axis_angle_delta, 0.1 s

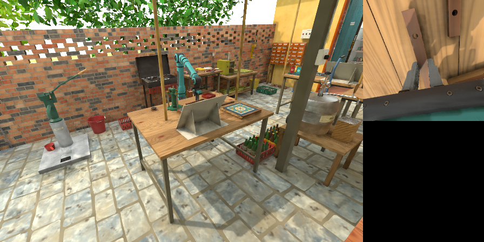R -88 -501 36, 0 0 -100, -7 -100 0, 19. Base. Camera -1317 -1858 697, 52 72 -45, 79 -61 -5

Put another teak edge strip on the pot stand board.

position: -0.6 -3.1 4.2; rotation: 0.00 0.00 1.00 8.2; gripper: 1.0
base: 0.0 0.0 0.0
